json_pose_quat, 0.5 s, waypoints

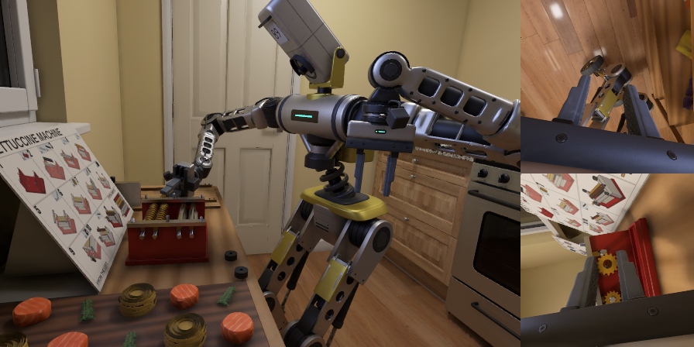R 473 -137 76, 76 61 -22, -9 -24 -97, 23. L 220 340 197, 0 0 -100, 64 -77 0, 40. Base. Camera 709 703 341, -53 -82 -22, -84 54 5
{"right": {"position": [0.473, -0.137, 0.076], "rotation": [0.545, -0.726, 0.290, -0.304], "gripper": 0.023}, "left": {"position": [0.220, 0.340, 0.197], "rotation": [0.001, 0.940, 0.341, 0.000], "gripper": 0.040}, "base": [0.000, 0.000, 0.000]}

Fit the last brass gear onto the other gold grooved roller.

{"right": {"position": [0.496, -0.124, 0.071], "rotation": [0.596, -0.613, 0.420, -0.304], "gripper": 0.000}}
